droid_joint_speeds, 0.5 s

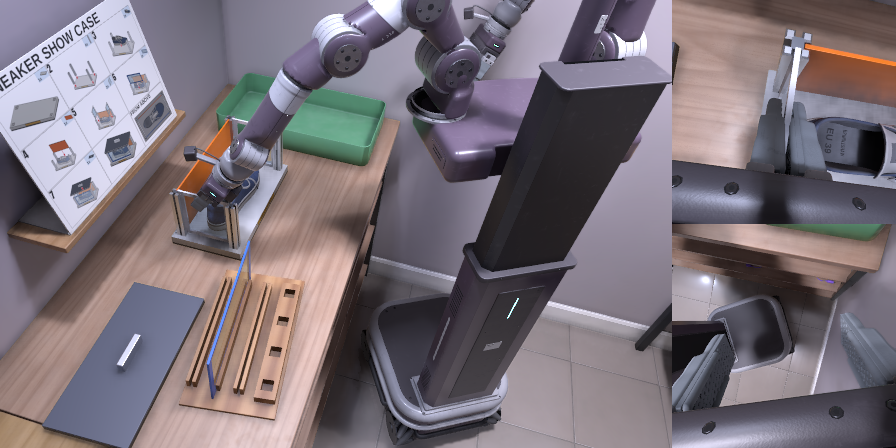R joints -11 5 48 103 56 31 58, 351 -31 280, -2 43 -90, 99 -12 -7, 94. L joints 93 34 75 39 85 18 68, 100 704 146, 28 50 -82, 88 -48 1, 7. Torso joints 868. Base. Camera -807 670 993, 66 -22 -71, -24 -97 7

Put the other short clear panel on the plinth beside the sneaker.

[-0.01, 0.00, 0.00, 0.00, 0.00, 0.00, 0.01, 0.00, 0.00, 0.09, -0.01, -0.07, 0.02, 0.00, -0.02, 1.00, 0.000, 0.000, 0.000, 0.000]
